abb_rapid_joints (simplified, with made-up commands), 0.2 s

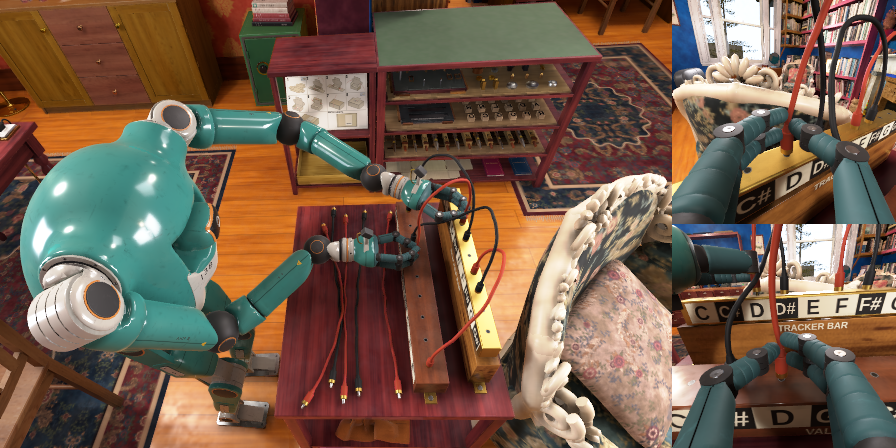R joints 40 -11 -27 81 -69 -44 155, 626 49 100, 100 0 -4, 0 -100 0, 2, tips 0 -13 145, 12 4 146, -12 8 146. L joints 67 47 -53 80 143 13 14, 739 102 183, 86 -51 -2, -51 -86 0, 2, tips 0 13 145, 12 -4 147, -12 -8 146. Torso joints 450. Base. Camera 500 -535 888, -6 65 -76, 100 2 -6
T_ROB_R: MoveAbsJ [39.7,-10.8,-27.0,81.0,-68.7,-43.8,155.4], v10, fine, tool0;
T_ROB_R: g_MoveTo 1.8;
T_ROB_R: Set_thumb [0.0,-12.6,145.0];
T_ROB_R: Set_index [11.5,4.1,146.3];
T_ROB_R: Set_middle [-11.5,8.4,146.1];
T_ROB_L: MoveAbsJ [66.6,46.6,-53.1,80.4,143.3,12.6,13.6], v10, fine, tool0;
T_ROB_L: g_MoveTo 2.2;
T_ROB_L: Set_thumb [0.0,13.4,145.1];
T_ROB_L: Set_index [11.5,-4.1,146.6];
T_ROB_L: Set_middle [-11.5,-7.9,145.8];
Set_torso [449.6];
Set_base [0.0,0.0,0.0];

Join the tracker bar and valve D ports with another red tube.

T_ROB_R: MoveAbsJ [39.8,-10.7,-27.0,79.7,-69.6,-43.4,156.9], v50, fine, tool0;
T_ROB_R: g_MoveTo 0.0;
T_ROB_R: Set_thumb [0.0,9.1,134.1];
T_ROB_R: Set_index [11.5,-11.6,137.8];
T_ROB_R: Set_middle [-11.5,-8.5,137.9];
T_ROB_L: MoveAbsJ [65.7,45.5,-52.0,79.2,141.8,11.7,13.7], v60, fine, tool0;
T_ROB_L: g_MoveTo 0.0;
T_ROB_L: Set_thumb [0.0,-8.4,134.4];
T_ROB_L: Set_index [11.5,12.7,137.1];
T_ROB_L: Set_middle [-11.5,7.8,138.3];
